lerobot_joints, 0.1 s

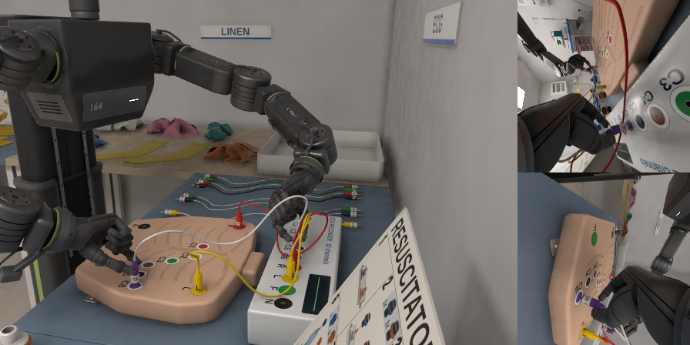R joints 44 86 -79 109 156 -36 -168, 417 -288 80, 71 33 -62, -42 91 1, 7, tips 13 25 104, 13 52 106, 6 37 53, -9 36 47, -19 35 43. L joints 76 4 -98 41 -29 48 30, 628 -108 103, 54 -55 -63, 71 70 0, 6, tips 13 -27 104, 13 -53 105, 5 -38 53, -8 -36 47, -18 -35 43. Torso joints 730. Base. Camera 883 -740 431, -44 85 -30, 89 46 0
{"right_j1.pos": 44.3, "right_j2.pos": 86.5, "right_j3.pos": -79.0, "right_j4.pos": 109.1, "right_j5.pos": 156.3, "right_j6.pos": -36.1, "right_j7.pos": -168.3, "right_grip.pos": 8, "right_thumb_x.pos": 13.5, "right_thumb_y.pos": 25.3, "right_thumb_z.pos": 104.3, "right_index_x.pos": 13.0, "right_index_y.pos": 52.0, "right_index_z.pos": 105.6, "right_middle_x.pos": 5.9, "right_middle_y.pos": 37.5, "right_middle_z.pos": 53.3, "right_ring_x.pos": -8.5, "right_ring_y.pos": 36.0, "right_ring_z.pos": 47.3, "right_little_x.pos": -18.8, "right_little_y.pos": 35.0, "right_little_z.pos": 43.2, "left_j1.pos": 75.8, "left_j2.pos": 4.1, "left_j3.pos": -98.0, "left_j4.pos": 41.1, "left_j5.pos": -28.7, "left_j6.pos": 48.3, "left_j7.pos": 30.4, "left_grip.pos": 8, "left_thumb_x.pos": 13.1, "left_thumb_y.pos": -26.8, "left_thumb_z.pos": 104.4, "left_index_x.pos": 13.1, "left_index_y.pos": -53.3, "left_index_z.pos": 105.5, "left_middle_x.pos": 5.5, "left_middle_y.pos": -37.8, "left_middle_z.pos": 52.9, "left_ring_x.pos": -8.3, "left_ring_y.pos": -36.0, "left_ring_z.pos": 47.4, "left_little_x.pos": -18.3, "left_little_y.pos": -35.1, "left_little_z.pos": 42.9, "t1.pos": 729.7, "forward.pos": 0.0, "left.pos": 0.0, "turn_left.pos": 0.0}

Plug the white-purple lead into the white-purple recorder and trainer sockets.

{"right_j1.pos": 44.8, "right_j2.pos": 87.1, "right_j3.pos": -78.5, "right_j4.pos": 109.8, "right_j5.pos": 155.8, "right_j6.pos": -36.4, "right_j7.pos": -167.0, "right_grip.pos": 11, "right_thumb_x.pos": 12.5, "right_thumb_y.pos": 24.3, "right_thumb_z.pos": 104.3, "right_index_x.pos": 12.1, "right_index_y.pos": 55.5, "right_index_z.pos": 104.9, "right_middle_x.pos": 4.9, "right_middle_y.pos": 36.5, "right_middle_z.pos": 59.3, "right_ring_x.pos": -8.5, "right_ring_y.pos": 34.0, "right_ring_z.pos": 52.3, "right_little_x.pos": -17.8, "right_little_y.pos": 33.0, "right_little_z.pos": 48.2, "left_j1.pos": 75.8, "left_j2.pos": 4.2, "left_j3.pos": -98.0, "left_j4.pos": 41.4, "left_j5.pos": -28.7, "left_j6.pos": 48.3, "left_j7.pos": 30.6, "left_grip.pos": 11, "left_thumb_x.pos": 13.1, "left_thumb_y.pos": -23.8, "left_thumb_z.pos": 104.4, "left_index_x.pos": 13.0, "left_index_y.pos": -54.9, "left_index_z.pos": 105.4, "left_middle_x.pos": 5.5, "left_middle_y.pos": -37.8, "left_middle_z.pos": 54.9, "left_ring_x.pos": -8.3, "left_ring_y.pos": -35.0, "left_ring_z.pos": 49.4, "left_little_x.pos": -18.0, "left_little_y.pos": -34.6, "left_little_z.pos": 43.4, "t1.pos": 729.7, "forward.pos": 0.0, "left.pos": 0.1, "turn_left.pos": 0.0}
